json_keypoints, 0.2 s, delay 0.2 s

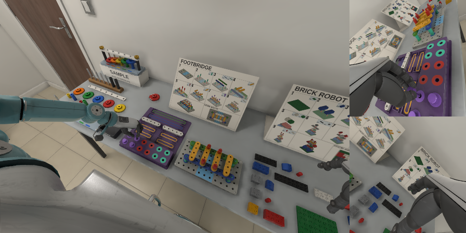R 383 -294 253, 0 0 -100, 100 0 0, 96, tips 15 -12 123, 21 106 124, 4 106 125. L 369 373 73, 5 -5 -100, -70 71 -8, 6, tips 15 -36 123, 24 -54 125, 6 -60 126. Base. Camera 110 33 669, 58 28 -77, 43 -90 0
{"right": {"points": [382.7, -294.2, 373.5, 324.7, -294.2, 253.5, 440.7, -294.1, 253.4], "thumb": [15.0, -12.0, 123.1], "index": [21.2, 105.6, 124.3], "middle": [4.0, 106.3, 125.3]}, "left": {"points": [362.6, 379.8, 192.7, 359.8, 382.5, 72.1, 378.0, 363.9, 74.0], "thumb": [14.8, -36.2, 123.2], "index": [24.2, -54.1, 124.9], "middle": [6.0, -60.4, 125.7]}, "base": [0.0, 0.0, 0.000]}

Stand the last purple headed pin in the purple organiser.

{"right": {"points": [382.7, -294.4, 373.2, 324.7, -294.4, 253.2, 440.7, -294.3, 253.2]}, "left": {"points": [362.6, 379.9, 182.5, 362.0, 380.6, 62.1, 375.9, 366.3, 63.6], "thumb": [18.0, -54.4, 116.0], "index": [21.5, -45.4, 121.5], "middle": [5.6, -46.1, 119.3]}}
